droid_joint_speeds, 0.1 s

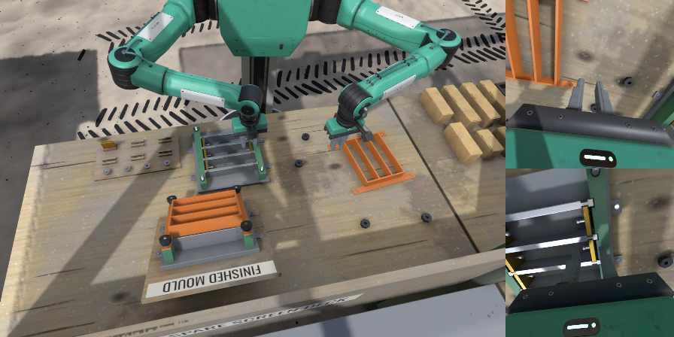R joints 92 26 -99 107 -91 82 69, 520 -51 74, 0 0 -100, -20 98 0, 31. L joints 92 51 -93 109 91 -88 -105, 557 244 115, 0 0 -100, 29 -96 0, 19. Torso joints 608. Base. Camera 1188 -58 953, -54 2 -84, 1 100 1

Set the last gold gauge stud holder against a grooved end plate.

[0.03, 0.41, 0.00, 0.22, 0.00, 0.03, -0.73, 0.60, 0.00, 0.00, 0.00, 0.00, 0.00, 0.00, 0.00, 0.83, -0.002, 0.000, 0.000, 0.00]
